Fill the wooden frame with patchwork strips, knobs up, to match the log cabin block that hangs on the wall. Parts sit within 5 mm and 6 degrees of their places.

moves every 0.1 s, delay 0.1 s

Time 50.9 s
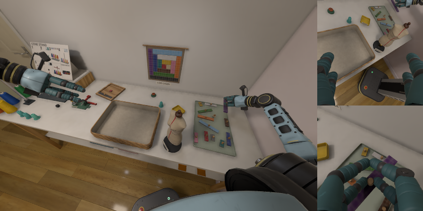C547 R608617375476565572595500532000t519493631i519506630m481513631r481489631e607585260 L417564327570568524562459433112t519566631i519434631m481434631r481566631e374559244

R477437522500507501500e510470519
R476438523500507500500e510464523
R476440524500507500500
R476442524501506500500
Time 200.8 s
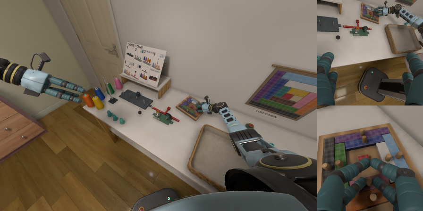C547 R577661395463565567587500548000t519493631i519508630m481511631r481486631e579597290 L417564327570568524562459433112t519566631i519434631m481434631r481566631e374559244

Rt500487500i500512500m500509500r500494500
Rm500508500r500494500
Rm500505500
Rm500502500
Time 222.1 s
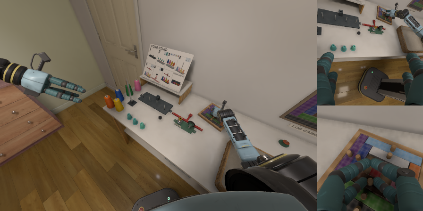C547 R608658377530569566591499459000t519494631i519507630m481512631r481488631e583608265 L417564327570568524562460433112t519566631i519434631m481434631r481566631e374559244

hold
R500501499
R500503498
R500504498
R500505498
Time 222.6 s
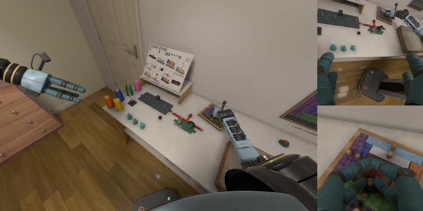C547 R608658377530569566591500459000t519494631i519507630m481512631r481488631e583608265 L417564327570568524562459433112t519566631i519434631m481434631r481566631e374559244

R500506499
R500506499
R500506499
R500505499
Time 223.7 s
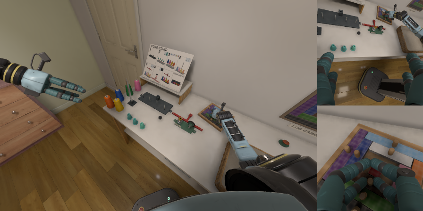C547 R608662377530569566591500459000t519494630i519507630m481512631r481488631e582609266 L417564327570568524562459433112t519566631i519434631m481434631r481566631e374559244

Rt500486501i500513501m500508500r500492500
Rm500508501r500492501
Rm500507500r500493501
Rt500499500m500504500r500495501
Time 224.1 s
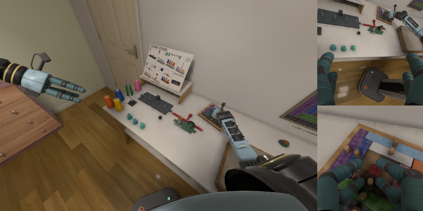C547 R608662376530569566591500459024t519480631i519520631m481519631r481481631e582609265 L417564327570568524562459433112t519566631i519434631m481434631r481566631e374559244

Rm500501500
Rt500501500m500499500r500496501
hold
R500495499
R500488499i500499500e506497498
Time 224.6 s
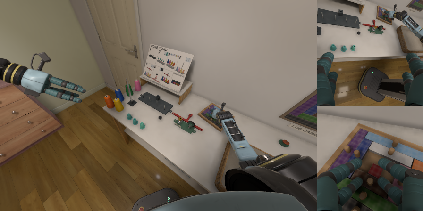C547 R608662376530569566591500459025t519480631i519521631m481521631r481478631e582609265 L417564327570568524562459433112t519566631i519434631m481434631r481566631e374559244

R501476497501499500500r500501500e512495494
R501466492501497500500r500502500e517492488
R503456485501495500500r500503499e522489479
R504448477501492499500e528485472
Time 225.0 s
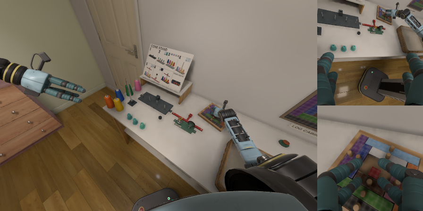C547 R609652374529568567592500461024t519480631i519520631m481520631r481478631e587606261 L417564327570568524562459433112t519566631i519434631m481434631r481566631e374559244

R504443471501490499500e531481466
R504441466501489500500r500501500e530478462
R504441465501488500500e527476462
R503441464502487500500e522476462
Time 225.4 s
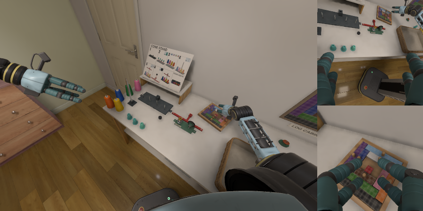C547 R610632364521567571596500472024t519480631i519520631m481520631r481480631e597600248 L417564327570568524562459433112t519566631i519434631m481434631r481566631e374559244

R503441463502486500500e517477463
R503441463502486499500e513479465
R503440464502486499500e509481469
R502440465502487500500e506484474
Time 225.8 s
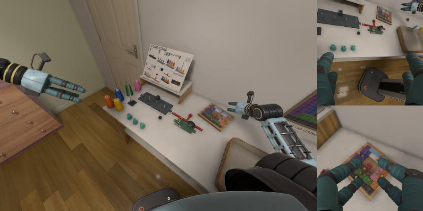C547 R610612352509565575599500488024t519480631i519520631m481520631r481480631e602592236 L417564327570568524562459433112t519566631i519434631m481434631r481566631e374559244

R501440466502488500500
R499441469501489500500
R498445472501490500500
R498451477501491500500
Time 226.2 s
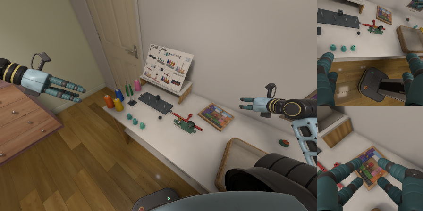C547 R610593342500564577600500501024t519480631i519520631m481520631r481480631e603589230 L417564327570568524562459433112t519566631i519434631m481434631r481566631e374559245

R498463483501493500500
R499478490
hold
hold
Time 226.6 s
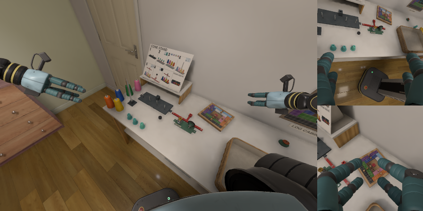C547 R609584338495564577600500507024t519480631i519520631m481520631r481480631e603588230 L417564327570568524562459433112t519566631i519434631m481434631r481566631e374559245

hold
hold
B499499499
B495496497
B490491493
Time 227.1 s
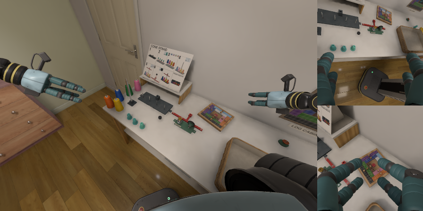C547 R609583337495564577600499507024t519480631i519520631m481520631r481480631e604588230 L417564327570568524562459433112t519566631i519434631m481434631r481566631e375559244

B484487489
B479482485
B474478482
B469475478
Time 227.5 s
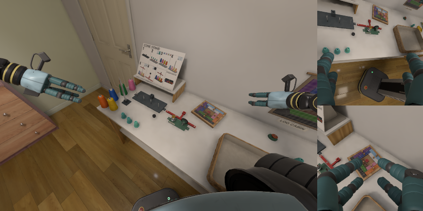C547 R609583337495564577600500507024t519480631i519520631m481520631r481480631e604588230 L417564327570568524562459433112t519566631i519434631m481434631r481566631e375559244

B464471475
R501499499 B460468472
B457465470
B454463468
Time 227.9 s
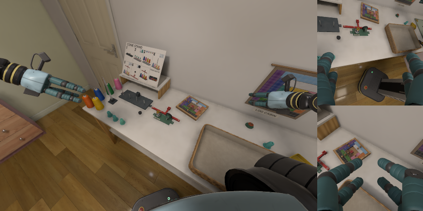C547 R609583337495564577600500507024t519480631i519520631m481520631r481480631e604588230 L417564327570568524562459433112t519566631i519434631m481434631r481566631e375559244

B451460466
B448458464
B446457462
B445457462
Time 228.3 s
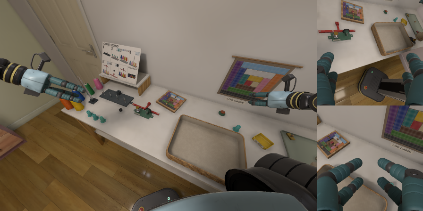C547 R609583337495564577600500507024t519480631i519520631m481520631r481480631e604588230 L417564327570568524562459433112t519566631i519434631m481434631r481566631e374559244

B444456461
B444455461
B444456461
B445457462
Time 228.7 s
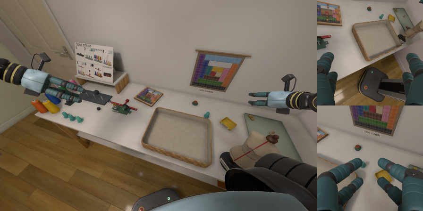C547 R609583338495564577600500507024t519480631i519520631m481520631r481480631e603588230 L417564327570568524562459433112t519566631i519434631m481434631r481566631e374559244

B447458463
B449459465
B452461467
B455463469
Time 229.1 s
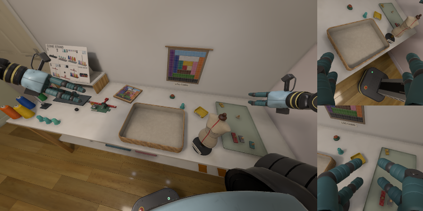C547 R609583338495564577600500507024t519480631i519520631m481520631r481480631e603588231 L417564327570568524562460433112t519566631i519434631m481434631r481566631e374559245

B458466470
B462469473
B466472476
B471476480
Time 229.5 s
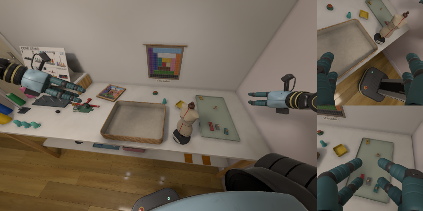C547 R609583338495564577600500507024t519480631i519520631m481520631r481480631e601588233 L417564327570568524562460433112t519566631i519434631m481434631r481566631e371559245

B476480483
B481484486
B486488490
B491493494
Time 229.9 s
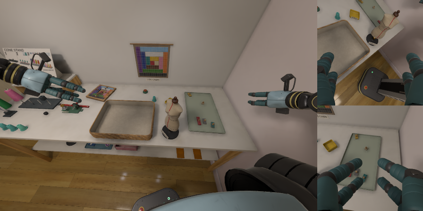C547 R609583338495564577600500507024t519480631i519520631m481520631r481480631e603588231 L416564327570568524562460433112t519566631i519434631m481434631r481566631e374559245

hold
hold
hold
hold
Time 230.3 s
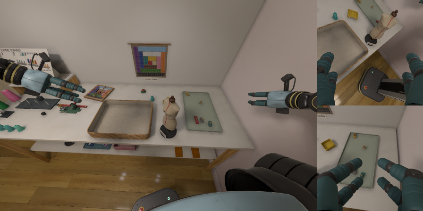C547 R609583338495564577600500507024t519480631i519520631m481520631r481480631e604588231 L417564327570568524562459433112t519566631i519434631m481434631r481566631e375559245

hold
hold
hold
hold
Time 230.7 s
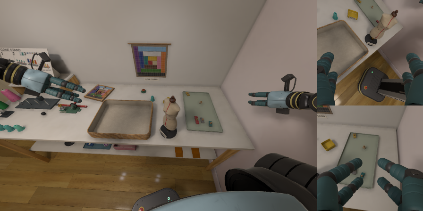C547 R609583338495564577600500507024t519480631i519520631m481520631r481480631e603588231 L417564327570568524562460433112t519566631i519434631m481434631r481566631e374559245

hold
R497510502500498500500
R495521505501496500500
R493535510501493500500
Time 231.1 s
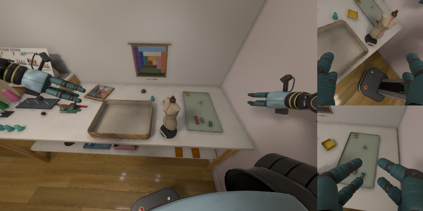C547 R609586339493564577600500509024t519480631i519520631m481520631r481480631e603589230 L417564327570568524562459433112t519566631i519434631m481434631r481566631e374559245

R490544514501491500500
R487551518501489500500
R486556519502487500500e495509506
R485559520502485501500e497508510
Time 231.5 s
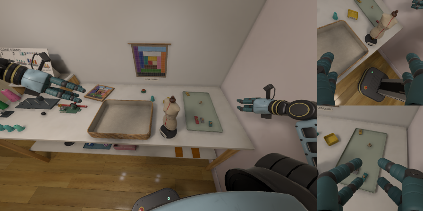C547 R605603345484563576598500521024t519480631i519520631m481520631r481480631e601592231 L417564327570568524562460433112t519566631i519434631m481434631r481566631e374559245

R485560521502485501500
R485560521502485501500
R484560521502485500500
R485560520502485500500
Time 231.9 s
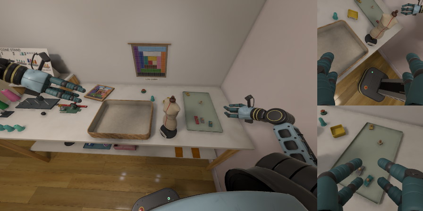C547 R599623352470561573592500538024t519480631i519520631m481520631r481480631e600596237 L417564327570568524562460433112t519566631i519434631m481434631r481566631e374559245

R485560519502485500500
R487558516501487501500
R489554514501489500500
R493547510501492500500
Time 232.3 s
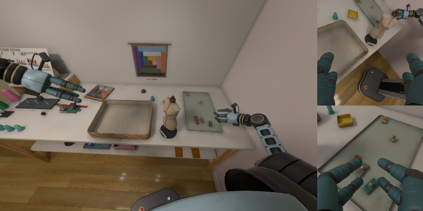C547 R594644358458559569585500552024t519480631i519520631m481520631r481480631e596601248 L417564327570568524562460433112t519566631i519434631m481434631r481566631e374559244

R495540506501494500500
R497531502
R498523500
R499513499
